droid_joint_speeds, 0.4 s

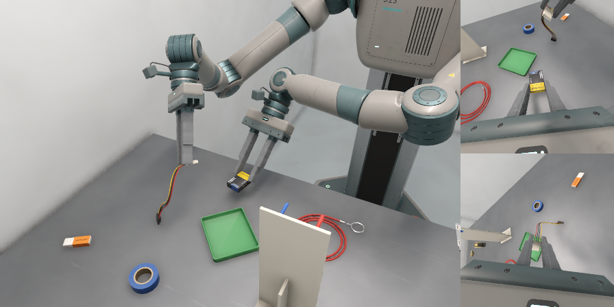R joints 44 34 -15 99 -125 90 54, 744 -303 164, 55 36 -76, -30 -76 -58, 21. L joints 75 -10 -97 90 -148 91 95, 611 -224 57, 68 -7 -73, -13 -99 -3, 39. Torso joints 678. Camera 1181 158 664, -63 -47 -62, -57 82 -5

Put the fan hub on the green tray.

[0.22, -0.09, -0.09, -0.06, -0.04, 0.14, 0.15, 1.00, 0.39, -0.03, -0.12, 0.01, 0.09, 0.05, -0.60, 0.77, 0.000]
